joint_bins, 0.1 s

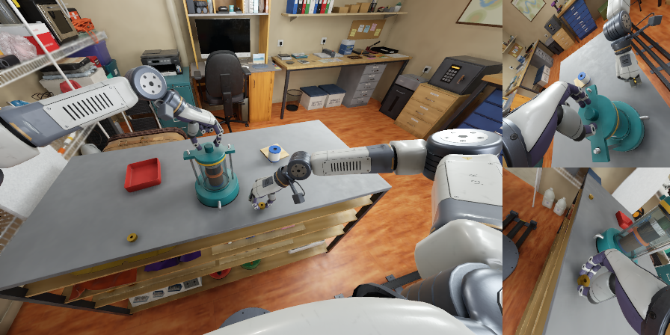R joints 87 57 -112 114 95 -34 -26, 449 -150 23, 0 0 -100, 26 97 0, 17, tips 15 31 124, 24 62 125, 5 63 126, -10 43 56, -22 42 51. L joints 100 26 -91 82 113 -60 -25, 585 1 237, 0 1 -100, -22 97 1, 40, tips 15 -19 124, 23 -74 125, 6 -75 125, -10 -40 66, -21 -39 60. Torso joints 675. Base. Camera 128 -21 569, 68 -18 -71, -26 -97 0

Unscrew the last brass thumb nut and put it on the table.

128 128 128 128 128 128 128 5 128 128 128 128 128 128 128 128 128 128 128 128 128 128 128 128 128 128 129 127 128 129 108 128 128 128 128 128 128 128 128 128 128 128 128 128 128 128 128 128 128 128
